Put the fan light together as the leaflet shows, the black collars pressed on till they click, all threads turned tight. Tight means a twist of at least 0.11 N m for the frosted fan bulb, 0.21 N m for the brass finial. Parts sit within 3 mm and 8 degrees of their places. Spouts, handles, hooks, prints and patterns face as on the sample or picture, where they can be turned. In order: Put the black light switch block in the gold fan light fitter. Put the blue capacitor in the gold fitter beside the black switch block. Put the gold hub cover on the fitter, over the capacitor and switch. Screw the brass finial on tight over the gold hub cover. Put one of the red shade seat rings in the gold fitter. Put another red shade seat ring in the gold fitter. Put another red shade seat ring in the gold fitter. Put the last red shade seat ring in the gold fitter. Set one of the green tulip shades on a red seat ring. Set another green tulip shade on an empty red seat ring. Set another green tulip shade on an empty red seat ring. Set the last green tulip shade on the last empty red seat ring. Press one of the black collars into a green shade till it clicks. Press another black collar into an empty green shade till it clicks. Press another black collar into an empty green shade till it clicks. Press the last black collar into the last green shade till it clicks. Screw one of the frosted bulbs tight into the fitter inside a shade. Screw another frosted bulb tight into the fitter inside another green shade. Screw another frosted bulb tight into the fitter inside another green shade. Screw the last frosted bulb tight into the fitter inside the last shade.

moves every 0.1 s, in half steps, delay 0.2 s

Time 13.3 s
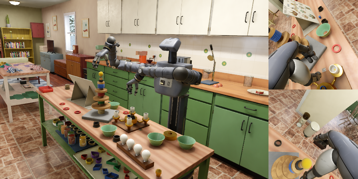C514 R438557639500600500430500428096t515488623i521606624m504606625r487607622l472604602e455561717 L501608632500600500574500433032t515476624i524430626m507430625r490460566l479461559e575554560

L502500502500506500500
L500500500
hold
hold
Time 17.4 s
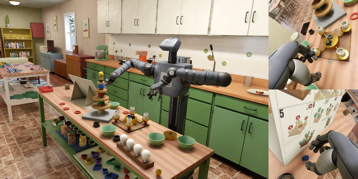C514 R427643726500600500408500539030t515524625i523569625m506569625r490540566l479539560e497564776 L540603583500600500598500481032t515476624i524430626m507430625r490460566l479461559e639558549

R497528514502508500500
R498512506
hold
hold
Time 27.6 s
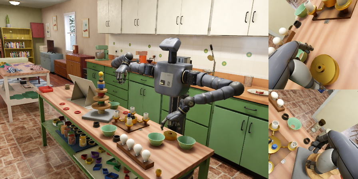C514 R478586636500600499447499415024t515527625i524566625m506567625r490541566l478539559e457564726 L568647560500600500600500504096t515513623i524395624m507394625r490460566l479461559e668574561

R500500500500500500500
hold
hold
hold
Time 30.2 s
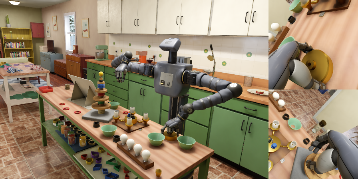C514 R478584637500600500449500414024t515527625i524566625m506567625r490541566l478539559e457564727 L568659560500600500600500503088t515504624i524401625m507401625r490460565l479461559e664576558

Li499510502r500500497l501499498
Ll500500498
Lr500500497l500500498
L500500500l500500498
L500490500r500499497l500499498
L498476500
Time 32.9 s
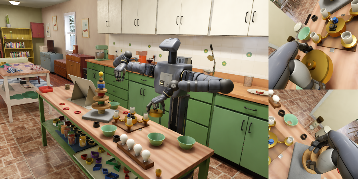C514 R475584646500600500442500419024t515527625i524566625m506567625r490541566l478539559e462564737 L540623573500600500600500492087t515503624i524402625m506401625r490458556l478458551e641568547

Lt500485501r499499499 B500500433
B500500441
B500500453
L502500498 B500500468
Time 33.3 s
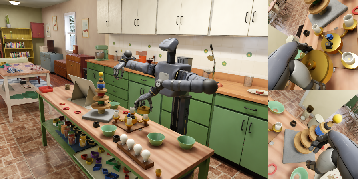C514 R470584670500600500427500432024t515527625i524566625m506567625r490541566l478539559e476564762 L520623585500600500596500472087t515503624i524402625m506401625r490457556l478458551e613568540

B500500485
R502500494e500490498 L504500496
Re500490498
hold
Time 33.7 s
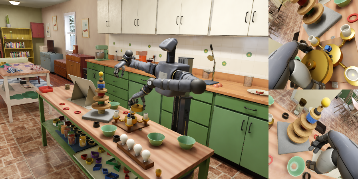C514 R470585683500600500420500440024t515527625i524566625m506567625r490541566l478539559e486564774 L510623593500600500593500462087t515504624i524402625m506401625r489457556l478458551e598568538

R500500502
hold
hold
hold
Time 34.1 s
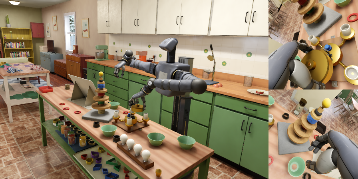C514 R470585682500600500420500440024t515527625i524566625m506567625r490541566l478539559e485563773 L511623593500600500593500462087t515504624i524402625m506401625r489457556l478458551e599567538

L494500508
L485502519
L471506531
L464510541500502500500
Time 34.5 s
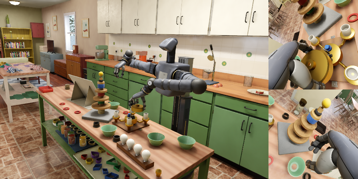C514 R470584682500600500420500440024t515527625i524566625m506567625r490541566l478539559e485563773 L511623593500600500593500462087t515504624i524402625m506401625r489457556l478458551e598567538

L462510546
L464510541500502500500
L471512533
L481516525
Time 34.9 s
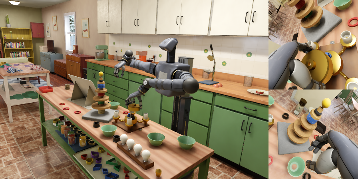C514 R470584682500600500420500440024t515527625i524566625m506567625r490541566l478539559e485563773 L503625601500600500592500462087t515504624i524402625m506401625r489457556l478458551e586567539

L488522512
L496530504e492508500
L500530500
L502524500500502502500
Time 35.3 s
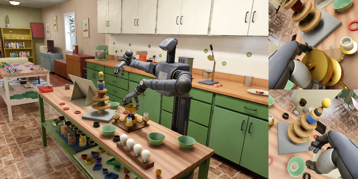C514 R470584682500600500420500440024t515527625i524566625m506567625r490541566l478539559e485563773 L499629606500600500592500461087t515504624i524402625m506401625r489457556l478458551e577568540

L502514500
L502506500500500500500
L500500500
hold
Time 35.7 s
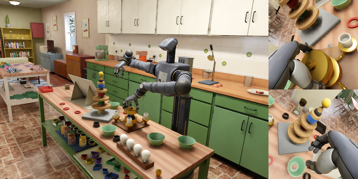C514 R470584682500600500420500440024t515527625i524566625m506567625r490541566l478539559e485563773 L499634607500600500592500460087t515504624i524402625m506401625r489457556l478458551e577570540

hold
L500504500
L502508502502500500500
L504510502
L502510500502500502500
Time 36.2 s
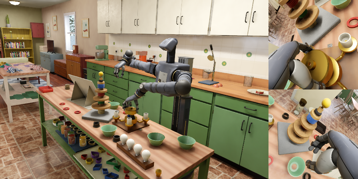C514 R470584682500600500420500440024t515527625i524566625m506567625r490541566l478539559e485563773 L499634607500600500592500461087t515504624i524402625m506401625r489457556l478458551e577570540

L502510500
L502510502
L500510502
L500510500
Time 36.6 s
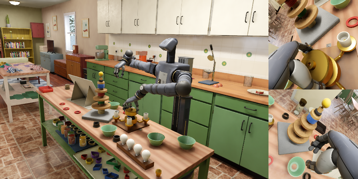C514 R470584682500600500420500440024t515527625i524566625m506567625r490541566l478539559e485563773 L499637607499600502592501461087t515504624i524402625m506401625r489457556l478458551e577572540

L500510500
L500510500
L500510500
L500510500
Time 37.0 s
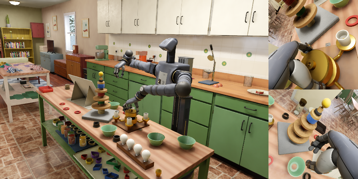C514 R470584682500600500420500440024t515527625i524566625m506567625r490541566l478539559e485563773 L499639607499600502592501461087t515504624i524402625m506401625r489457556l478458551e577573540

L500510500
L500510500
L500508500
L500508500
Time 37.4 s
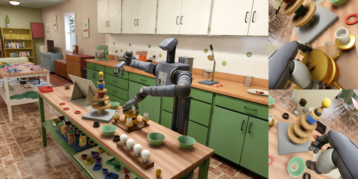C514 R470584682500600500420500440024t515527625i524566625m506567625r490541566l478539559e485563773 L499641607499600501592501461087t515504624i524402625m506401625r489457556l478458551e577575540

L502510500
L502510502
hold
L500502500
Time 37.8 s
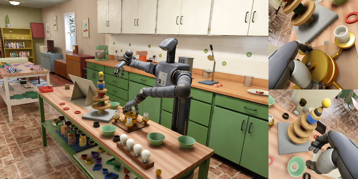C514 R470584682500600500420500440024t515527625i524566625m506567625r490541566l478539559e485563773 L499643607499600502592501460087t515504624i524402625m506401625r489457556l478458551e577576541

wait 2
Lt501488502i499506501m500505501
Lt500496500i500502500m500502500
L500498500t500501500i500499500m500499500
Lt500502500i500498500m500498500
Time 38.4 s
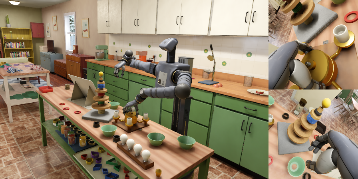C514 R470584682500600500420500440024t515527625i524566625m506567625r490541566l478539559e485563773 L499644607499600501592501461088t515504624i524402625m506401625r489457556l478458551e577576541

Lt500503500i500497500m500497500
Lt500504500i500496500m500496500
Lt500506500i500496500m500495500r500502504l501502503
Lm500498500r500501504l501503505
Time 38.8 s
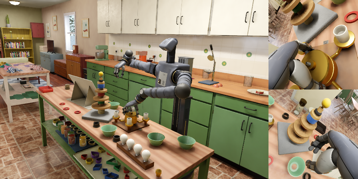C514 R470584682500600500420500440024t515527625i524566625m506567625r490541566l478539559e485563773 L499644607499600501592501461094t514507624i524398625m506398625r489457556l478458551e577576541

Lt501501500r500502507l501502506
Lr500500504
Lr500499503l500500504
Lr500500502l500500502
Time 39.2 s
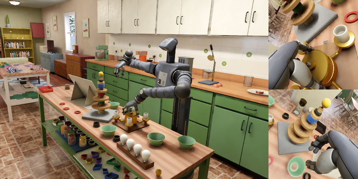C514 R470584682500600500420500440024t515527625i524566625m506567625r490541566l478539559e485563773 L499644607499600502592501461096t515512623i524397625m506395625r490459562l479461556e577576541

L500498500r500500502l500500502
L500488500
L500476498t500497501i500503500m500504500r500501502
L502468490500496500500t500489501i500511500m500512500
L505466480500490500500t500489501m500512500e518478495
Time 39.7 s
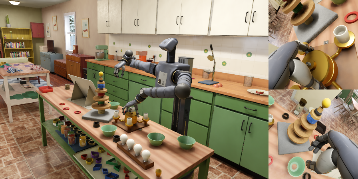C514 R470584682500600500420500440024t515527625i524566625m506567625r490541566l478539559e485563773 L499643607499600501592501461096t515511623i524397625m506395625r490459565l478461559e577576541

L508470456500482500500t500489500i500507499m500512500
L511474430500476500500t500490499i500509499m500512500
L514478411500470500500t500489500i500511500m500512500
L516480401500466498500t500488500i500511500m500512500
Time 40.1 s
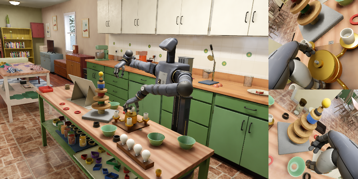C514 R470584682500600500420500440024t515527625i524566625m506567625r490541566l478539559e485563773 L500636602499600501594501467076t515499625i524408626m506409625r490460566l478461560e581572539

L516482397500466498500t500488500i500510500m500505500
L514484395500468500500i500505500m500505500
L514486395498468500500t500498500i500504500m500503500e554494504
L516488397498468500500m500501500e548492504
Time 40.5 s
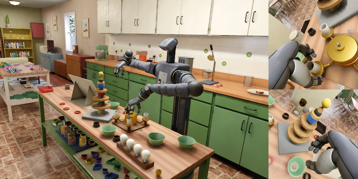C514 R470584682500600500420500440024t515527625i524566625m506567625r490541566l478539559e485563773 L503632582499600502600501490047t515485625i524422626m506423625r490460566l478461560e596571538

L516488397500468500500t500496499i500504499m500503499r500500499l501500499
L516490397500468500500t500498500i500501500m500501500l501500500
L518492397500470498500t500494499i500503499m500504499r500500498l501500499
L518494397498470498500t500501500i500499500m500499500r500500501l500500501
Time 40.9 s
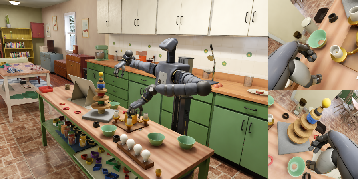C514 R470584682500600500420500440024t515527625i524566625m506567625r490541566l478539559e485563773 L506629560499600501599501514040t515481624i524427625m506426625r490460566l478461560e608570539

L518494395498470500500r500500501
L520498397500470500500m500498501l500500501
L522500397500472500500
L522502397498472500500
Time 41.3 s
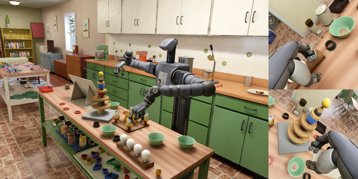C514 R470584682500600500420500440024t515527625i524566625m506567625r490541566l478539559e485563773 L510628537499600501593501536037t515479624i524427625m506426625r490460566l479461560e614571540

L524506399498472498500
L526510399500472498500
L526514399500474500500e494498498
L528518401498474500500e490496498
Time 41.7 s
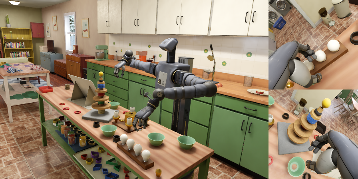C514 R470584682500600500420500440024t515527625i524566625m506567625r490541566l478539559e485563773 L515628515499600501584500555039t515480624i524427625m506426625r490460566l479461560e615572540

L530520403498474500500e490500496
L532526405498476500500e484504495
L534532407498476500500e480506495
L536534408498476500500e474506493
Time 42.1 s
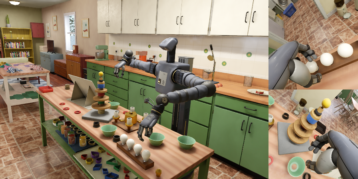C514 R470584682500600500420500440024t515527625i524566625m506567625r490541566l478539559e485562773 L521632494500600501572500570039t515480624i524427625m506426625r490460566l479461560e613571539

L539538412500476500500e470508495
L539540418500478500500e466510495
L535540433498482500500
L528536447498486498500
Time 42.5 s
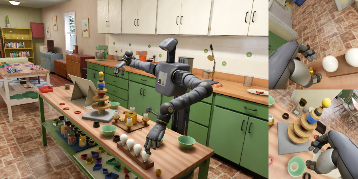C514 R470584682500600500420500440024t515527625i524566625m506567625r490541566l478539559e485563773 L529639474500600501558500581039t515480624i524427625m506426625r490460566l479461560e608573539

L521526463498490500500
L513516475498492500500
L508508490
hold
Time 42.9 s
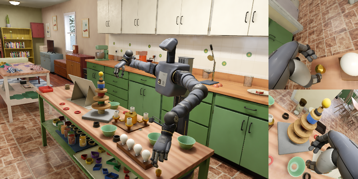C514 R470584682500600500420500440024t515527625i524566625m506567625r490541566l478539559e485563773 L535647462500600500549500587039t515480624i524427625m506426625r490460566l479461560e602576538

L502500500
hold
L500502500
L500514500
L500526500
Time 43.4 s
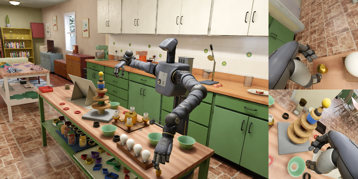C514 R470584682500600500420500440024t515527625i524566625m506567625r490541566l478539559e485563773 L536648461500600500547500588039t515480624i524427625m506426625r490460566l479461560e601576538

L500540500
L500546500
L502538500
L502524500
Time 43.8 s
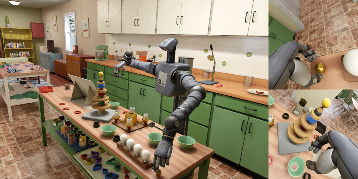C514 R470584682500600500420500440024t515527625i524566625m506567625r490541566l478539559e485563773 L537653461500600500547500588039t515480624i524427625m506426625r490460566l479461560e599578538

L500512500
hold
hold
Lt500496501i500503501m500505500
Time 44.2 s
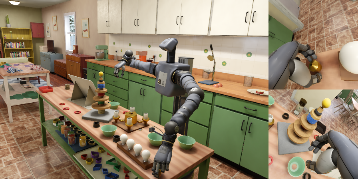C514 R470584682500600500420500440024t515527625i524566625m506567625r490541566l478539559e485563773 L537659461500600500547500588039t515480624i524427625m506426625r490460566l479461560e597581538

Li500504501
Lt500495500i500505500m500505500
Lt500494500i500507500m500505500
Lt500495500i500507500m500505500
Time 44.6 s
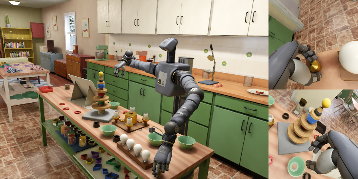C514 R470584682500600500420500440024t515527625i524566625m506567625r490541566l478539559e485563773 L537659461500600500547500588032t515477625i524430626m506430625r490460566l479461560e597581538

Lt500495500i500506500m500506500
Lt500497499i500503499m500501499
Lt500492498i499504499m500502499r500500499l500500499
Lt501487497i499505498m500504498r500500497l501500497
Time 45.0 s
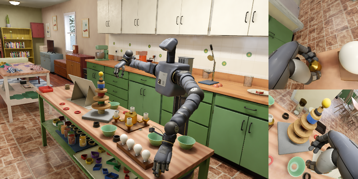C514 R470584682500600500420500440024t515527625i524566625m506567625r490541566l478539559e485563773 L537659461500600500547500588025t515474625i524435626m506435626r490460566l479461560e597581538

Lt501486496i499506498m500505498
Li499508498m500506498r500500497l501500497
Lr500500497
Lr500500497l500500498
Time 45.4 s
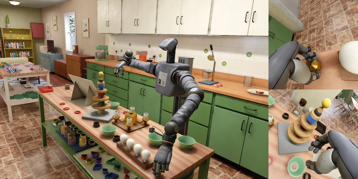C514 R470584682500600500420500440024t515527625i524566625m506567625r490541566l478539559e485563773 L537659461500600500547500588023t515472624i524435626m506434625r490460564l479461557e597581538

Lt502487497r500500497l500500498
hold
L500496500r500499497l501499498
L502486504
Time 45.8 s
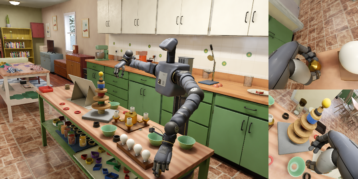C514 R470584682500600500420500440024t515527625i524566625m506567625r490541566l478539559e485563773 L537659461500600500547500588023t515473624i524436626m507435625r490460560l479461554e597581538

L504476512r500499498l500499498
L509466534502502500500
L512460558502506500500
L515460579500506500500r500499499l500499499
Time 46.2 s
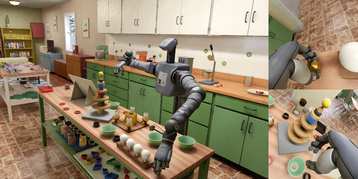C514 R470584682500600500420500440024t515527625i524566625m506567625r490541566l478539559e485563773 L537656462500600500548500588023t515473624i524436626m507435625r490459558l479459552e599580538

L514462594500508500500
L508464602500508500500
L500468604502508500500r499499499
L492470604502510500500
